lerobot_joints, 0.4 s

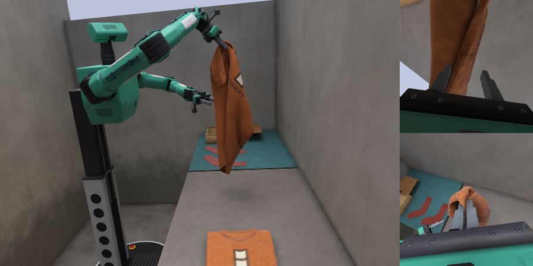R joints 115 22 -80 87 84 -74 41, 678 14 841, 62 35 -70, 49 -87 -1, 3. L joints 60 64 -78 127 -5 -23 -103, 590 152 530, 76 -63 -17, 64 77 1, 57. Torso joints 937. Base. Camera 707 -1529 840, -12 95 -28, 99 10 -8
{"right_j1.pos": 114.8, "right_j2.pos": 22.2, "right_j3.pos": -80.1, "right_j4.pos": 87.1, "right_j5.pos": 83.8, "right_j6.pos": -74.0, "right_j7.pos": 40.9, "right_grip.pos": 3, "left_j1.pos": 59.8, "left_j2.pos": 63.7, "left_j3.pos": -78.0, "left_j4.pos": 126.8, "left_j5.pos": -4.8, "left_j6.pos": -23.1, "left_j7.pos": -103.0, "left_grip.pos": 52, "t1.pos": 937.4, "forward.pos": 0.0, "left.pos": 0.0, "turn_left.pos": 0.0}

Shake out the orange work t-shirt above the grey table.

{"right_j1.pos": 114.9, "right_j2.pos": 22.2, "right_j3.pos": -80.1, "right_j4.pos": 87.1, "right_j5.pos": 83.7, "right_j6.pos": -74.0, "right_j7.pos": 41.1, "right_grip.pos": 0, "left_j1.pos": 59.8, "left_j2.pos": 63.7, "left_j3.pos": -77.9, "left_j4.pos": 126.8, "left_j5.pos": -4.8, "left_j6.pos": -23.1, "left_j7.pos": -103.0, "left_grip.pos": 52, "t1.pos": 937.4, "forward.pos": 0.0, "left.pos": 0.1, "turn_left.pos": 0.0}
